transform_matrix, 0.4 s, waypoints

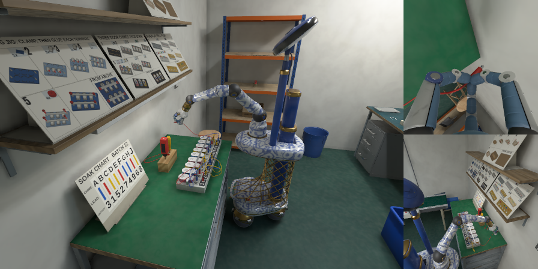R 703 151 164, 52 -14 -84, 53 -72 44, 1, tips 0 -8 133, 6 4 129, -8 6 133. Base. Camera 79 1663 837, 24 -87 -43, -96 -27 0
matrix: 0.673 0.529 0.518 0.703 0.676 -0.723 -0.140 0.151 0.300 0.444 -0.844 0.164; gripper: 0.001; thumb: 0.000 -0.008 0.133; index: 0.006 0.004 0.129; middle: -0.008 0.006 0.133
base: 0.000 0.000 0.000

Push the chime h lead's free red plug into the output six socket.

matrix: 0.472 0.713 0.518 0.649 0.881 -0.404 -0.247 0.182 0.034 0.573 -0.819 0.213; gripper: 0.000; thumb: 0.000 0.000 0.128; index: 0.003 0.001 0.126; middle: 0.002 -0.001 0.126
